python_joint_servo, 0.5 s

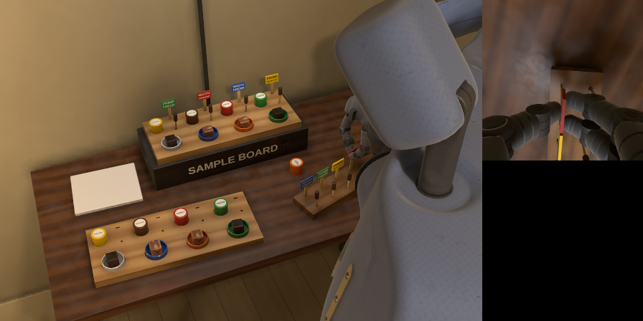R joints 73 119 -107 106 -54 6 -66, 207 -843 106, 9 11 -99, -79 61 0, 0, tips 0 -12 176, 15 11 178, -15 10 178. Torso joints 887. Base. Camera 110 559 1298, 23 -71 -66, -96 -27 -4
arm.servo_j([1.281, 2.070, -1.874, 1.853, -0.935, 0.105, -1.156])
arm.gripper.move(0.000)
arm.move_thumb(0.000, -0.012, 0.176)
arm.move_index(0.015, 0.011, 0.178)
arm.move_middle(-0.015, 0.010, 0.178)
torso.move(0.887)
base.move(0.000, 0.000, 0.000)

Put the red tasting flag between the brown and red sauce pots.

arm.servo_j([1.296, 2.035, -1.746, 1.891, -1.062, 0.107, -1.025])
arm.move_thumb(0.000, -0.004, 0.173)
arm.move_index(0.015, 0.006, 0.176)
arm.move_middle(-0.015, 0.005, 0.176)
torso.move(0.889)
